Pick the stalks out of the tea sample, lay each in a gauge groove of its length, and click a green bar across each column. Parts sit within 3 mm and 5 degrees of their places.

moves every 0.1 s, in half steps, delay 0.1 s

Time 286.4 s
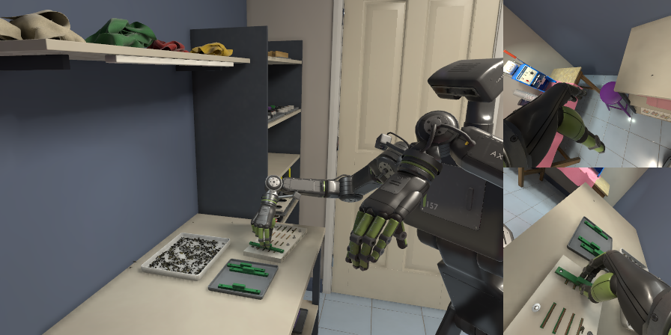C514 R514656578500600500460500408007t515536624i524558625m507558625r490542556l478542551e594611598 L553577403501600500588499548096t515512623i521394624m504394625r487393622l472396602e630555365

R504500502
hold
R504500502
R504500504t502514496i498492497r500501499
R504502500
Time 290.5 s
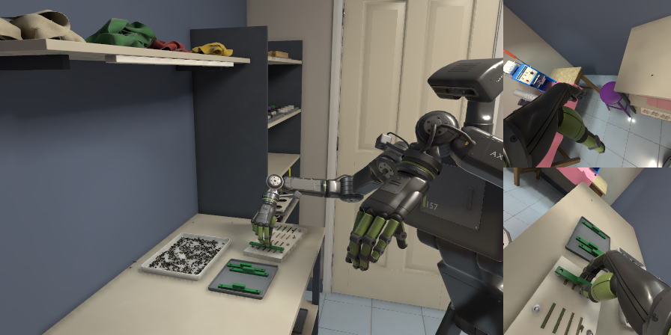C514 R514655578500600500458500409007t515536625i523558625m507558625r490543555l478542551e595611598 L553577403501600500588499548096t515512623i521394624m504394625r487393622l472396602e630555365

R502498500
hold
hold
hold
hold
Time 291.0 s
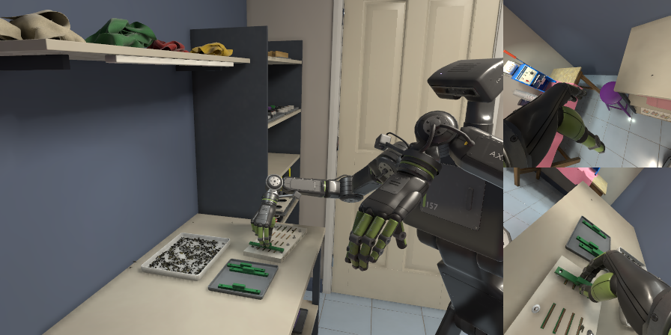C514 R514655578500600500458500409007t515536625i523558625m507558625r490543555l478542551e595611598 L553577403501600500588499548096t515512623i521394624m504394625r487393622l472396602e630555365

hold
hold
R502498498t501515495i499494498
R502498496
R502500496
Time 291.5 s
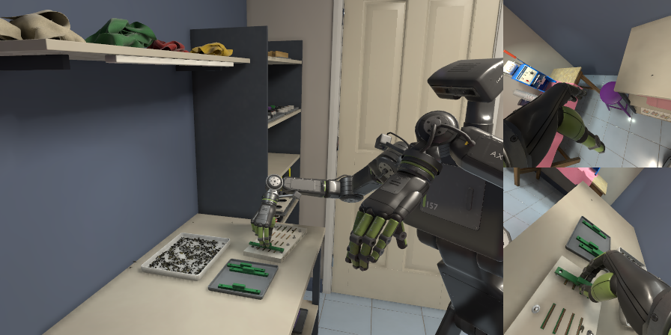C514 R514655578500600500458500409007t514536624i523558625m507558625r490543555l478542551e595611598 L553577403501600500588499548096t515512623i521394624m504394625r487393622l472396602e630555365

R502502496
R502502498
R502500500
R502500502
R504500502
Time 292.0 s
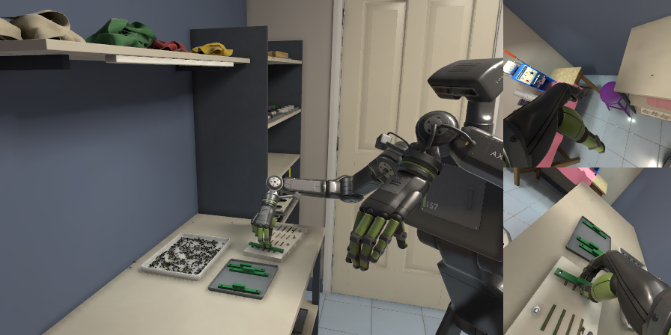C514 R514655577500600500458500409007t514536624i523558625m507558625r490543555l478542551e595611598 L553577403501600500588499548096t515512623i521394624m504394625r487393622l472396602e630555365

R504500502
R502500504
R504500504
hold
R502500502
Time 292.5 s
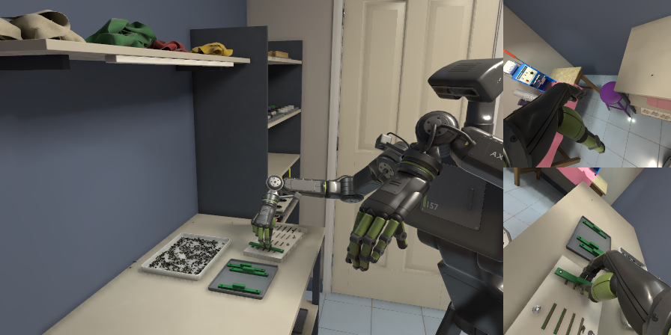C514 R514656578500600499458499409007t514536624i523558625m507559625r490543555l478542551e595611598 L553577403501600500588499548096t515512623i521394624m504394625r487393622l472396602e630555365

R500500500
hold
R502500500
hold
hold
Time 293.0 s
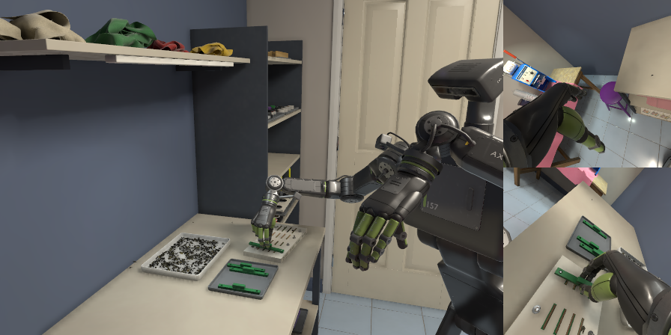C514 R514656578500600499458500409007t515536624i523558625m507559625r490543555l478542551e595611598 L553577403501600500588499548096t515512623i521394624m504394625r487393622l472396602e630555365

R502496500
R502494500t503514495i499493498
R502490500
R502488500
hold
hold
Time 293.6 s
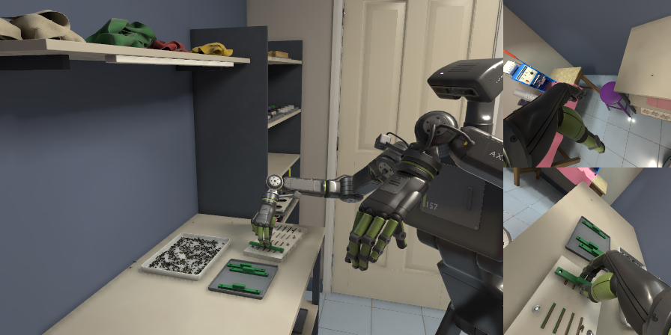C514 R514654578500600500458500409007t515536624i524558625m507559625r490543555l478542551e595611598 L553577403501600500588499548096t515512623i521394624m504394625r487393622l472396602e630555365

hold
hold
R502498498500502500500
R504498498500506500500
R504500498500508500500
R504502500
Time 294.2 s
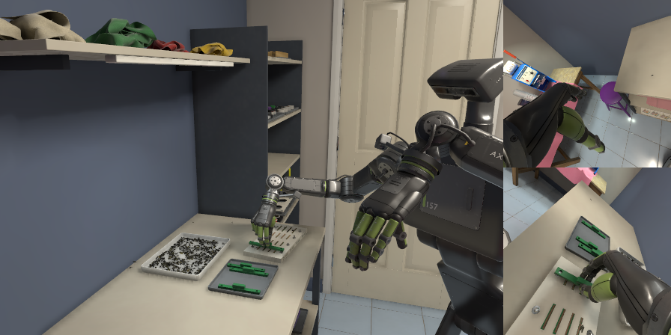C514 R514654578500600500456500410007t515536624i524558625m507559625r490543555l478542551e596611598 L553577403501600500588499548096t515512623i521394624m504394625r487393622l472396602e630555365

R502506500
R502506500
R502506498
R502508498
R502496500
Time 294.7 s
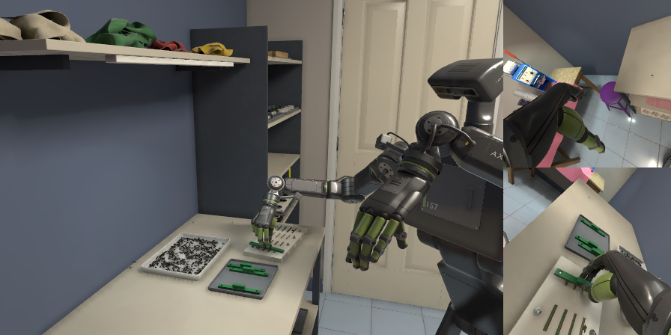C514 R514656578500600500454500411007t515536624i524558625m507559625r490543555l478542551e596612598 L553577403501600500588499548096t515512623i521394624m504394625r487393622l472396602e630555365

hold
hold
hold
hold
hold
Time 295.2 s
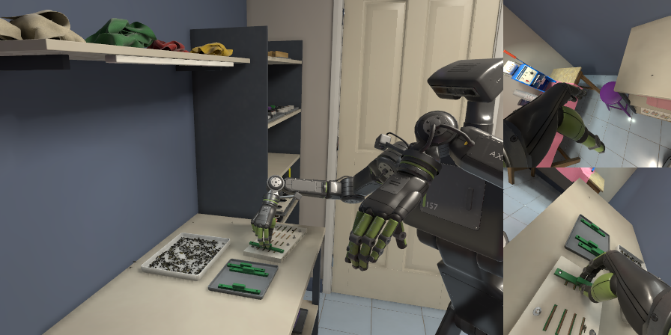C514 R514656578501600500454500411007t515536624i524558625m507558625r490543555l478542551e596612598 L553577403501600500588499548096t515512623i521394624m504394625r487393622l472396602e630555365

R502498498
R502500498
R502500496
R502500496
hold
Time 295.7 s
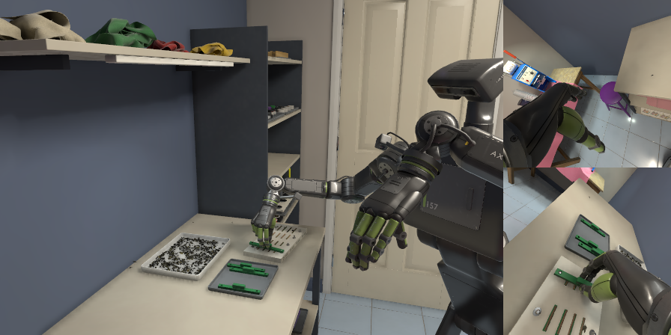C514 R514656578500600500454500411007t515536624i524558625m507558625r490543555l478542551e596612598 L553577403501600500588499548096t515512623i521394624m504394625r487393622l472396602e630555365

hold
R502502498
R502500500
R504500500
R504500502
hold
R504502502
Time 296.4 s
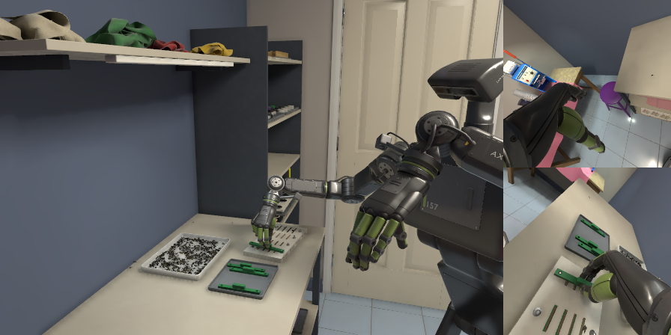C514 R514656578500600500454500411007t515536624i524557625m507558625r490543555l478542551e596612598 L553577403501600500588499548096t515512623i521394624m504394625r487393622l472396602e630555365

hold
hold
R502500498
hold
hold
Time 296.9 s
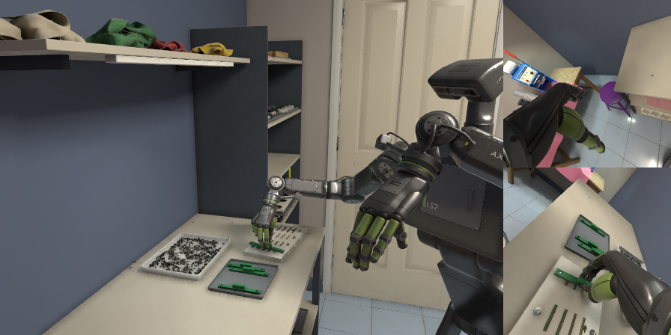C514 R514656578500600499454500411007t515536624i524557625m507558625r490543555l478542551e596612598 L553577403501600500588499548096t515512623i521394624m504394625r487393622l472396602e630555365

R502496500
R502492500
R504490500
R504488498
hold
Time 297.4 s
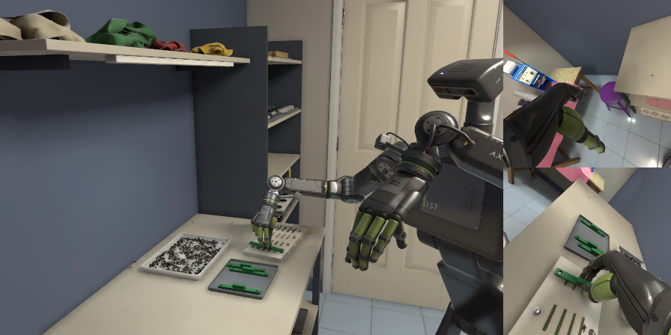C514 R514655578500600500454500411007t515536624i524558625m507558625r490543555l478542551e596612598 L553577403501600500588499548096t515512623i521394624m504394625r487393622l472396602e630555365

hold
hold
R502498500
R502498500500504500500
R502500500500510500500
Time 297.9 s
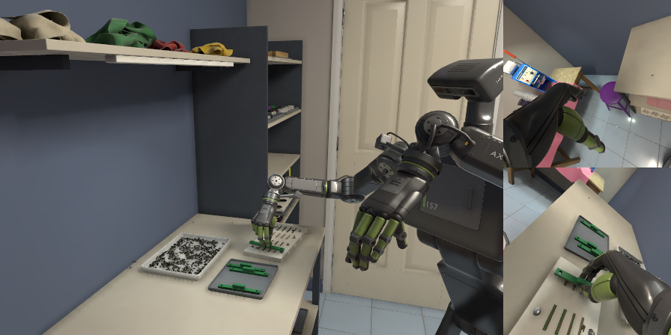C514 R514654578501600500454500411007t515536624i524558625m507558625r490543555l478542551e596612598 L553577403501600500588499548096t515512623i521394624m504394625r487393622l472396602e630555365

R502502500
R502504498
R502506498
R502506500
R502506500
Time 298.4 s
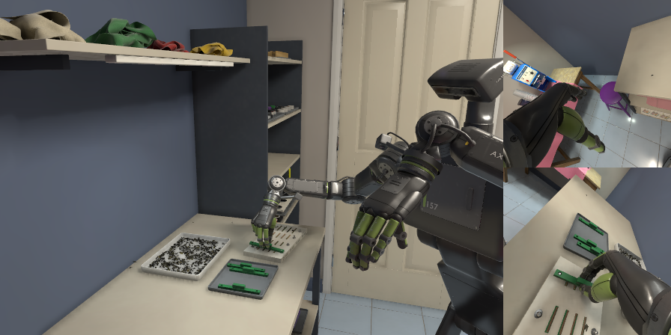C514 R514656578501600500450500413007t515536624i524557625m507559626r490543555l478542551e597613598 L553577403501600500588499548096t515512623i521394624m504394625r487393622l472396602e630555365

R502498498
R502496500
Rt504514495m499492496
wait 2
R502498498
hold
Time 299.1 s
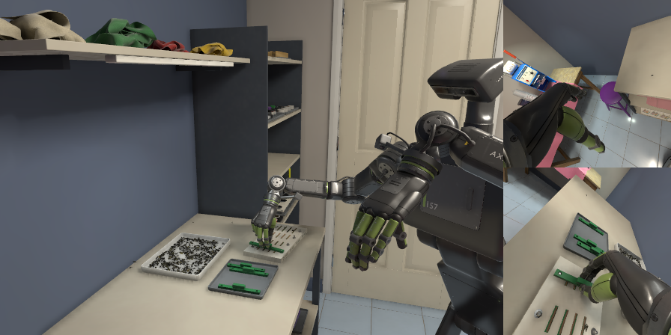C514 R514656578501600500450500413007t515536624i524557625m506559625r490543555l478542551e597613598 L553577403501600500588499548096t515512623i521394624m504394625r487393622l472396602e630555365

R500500498
R500500496
hold
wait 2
R502500498
R502500500
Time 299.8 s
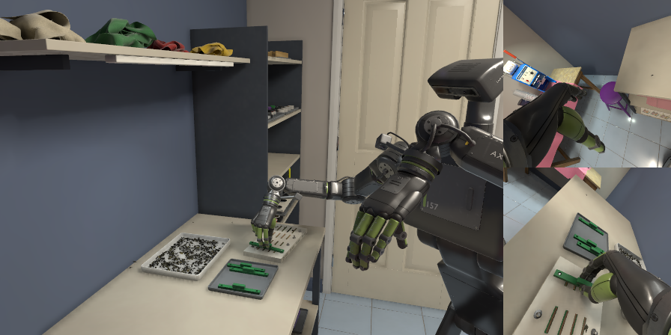C514 R514656578501600500450500413007t515535624i524557625m506558625r490543555l478542551e597613598 L553577403501600500588499548096t515512623i521394624m504394625r487393622l472396602e630555365

hold
R504500502
hold
R504500502
hold
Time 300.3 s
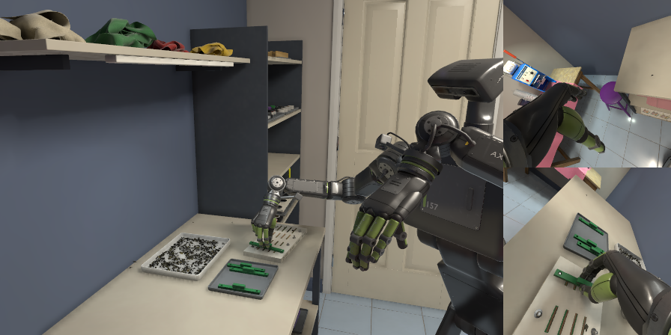C514 R514656578500600500451500413007t515535624i524557625m506558625r490543555l478542551e597613598 L553577403501600500588499548096t515512623i521394624m504394625r487393622l472396602e630555365

R502502500
R502502498
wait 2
R502496500
R502494500
R502490498
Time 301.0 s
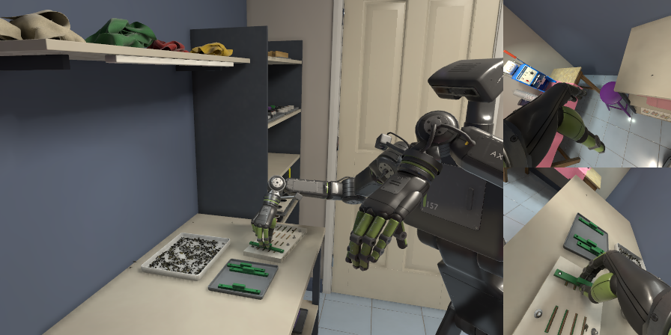C514 R514656578501600500450500413007t515535624i524557625m506558625r490543555l478542551e597613598 L553577403501600500588499548096t515512623i521394624m504394625r487393622l472396602e630555365

R502488498
R502490498
hold
hold
hold
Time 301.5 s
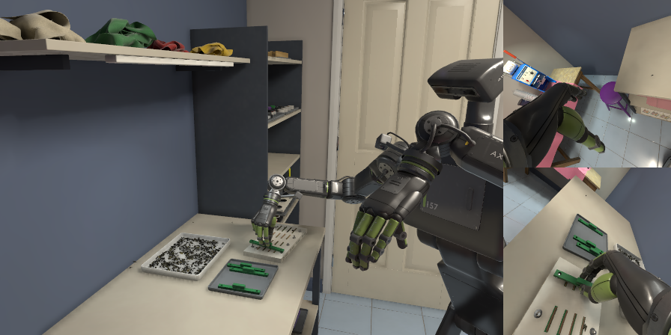C514 R514654578501600500450500413007t515535624i524557625m506558625r490543555l478542551e597612598 L553577403501600500588499548096t515512623i521394624m504394625r487393622l472396602e630555365

R500496502496500498500
R500494502492500496500
R500494502490502496500
R502496502492502496500
R502498502492500494500
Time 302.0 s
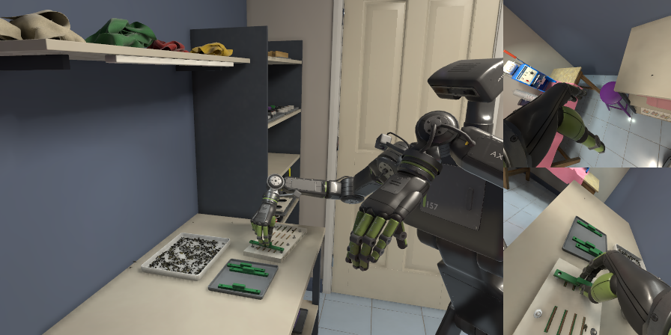C514 R514654578503600495450497413007t515535624i524557625m506558625r490543555l478542551e596612598 L553577403501600500588499548096t515512623i521394624m504394625r487393622l472396602e630555365

R502496502492500494500
Ri498492497m500493497
R502498500498500500500
hold
hold
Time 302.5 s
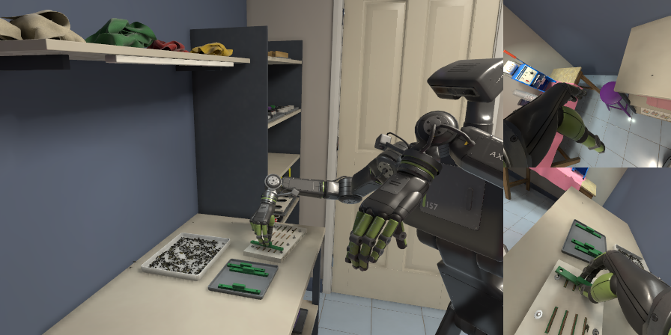C514 R514654578506599489450494414007t516535624i523558625m507557625r490543555l478542551e594612597 L553577403501600500588499548096t515512623i521394624m504394625r487393622l472396602e630555365

R504498500500494500500
R504498500502486502500
R504496498502484502500
R504496498502484502500
hold
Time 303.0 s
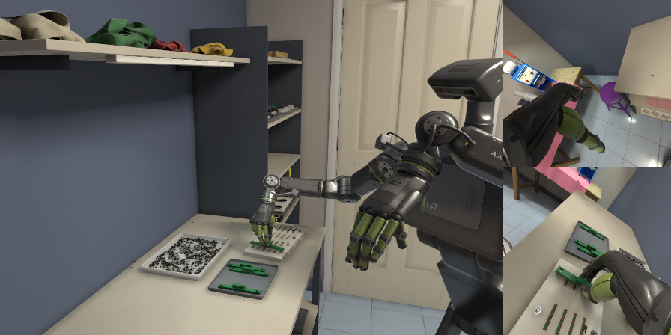C514 R514654578506599491458494409007t516535624i523558625m507557625r490543555l478542551e592611597 L553577403501600500588499548096t515512623i521394624m504394625r487393622l472396602e630555365

R502498500500496500500t501515496m499494498
hold
hold
hold
R502498498500500502500
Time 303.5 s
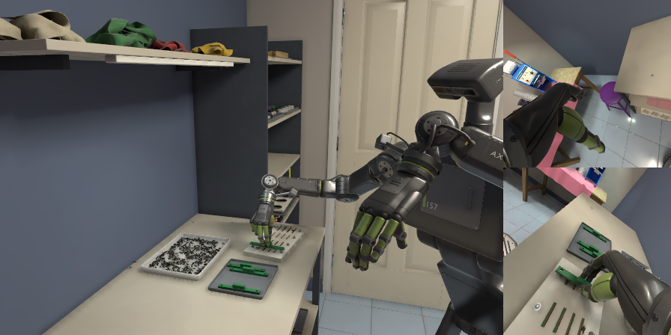C514 R514654578506599491461494408007t516535625i523558625m506557625r490543555l478542551e591611597 L553577403501600500588499548096t515512623i521394624m504394625r487393622l472396602e630555365

R502498498500498504500
R504500500
R504504500
R502506500
R502506498
